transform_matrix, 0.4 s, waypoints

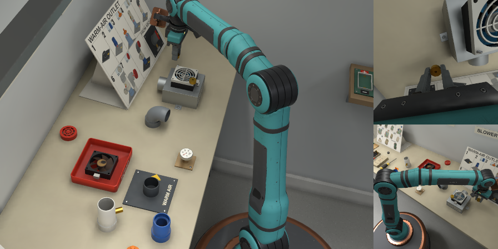R 535 -508 80, 0 0 -100, 5 100 0, 24. Camera 187 1046 1326, 12 -69 -71, -96 -25 8
matrix: -0.999 0.045 -0.001 0.535 0.045 0.999 0.000 -0.508 0.001 0.000 -1.000 0.080; gripper: 0.024

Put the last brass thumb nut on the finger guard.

matrix: -0.672 -0.741 -0.002 0.530 -0.741 0.672 -0.001 -0.494 0.002 0.001 -1.000 0.125; gripper: 0.000
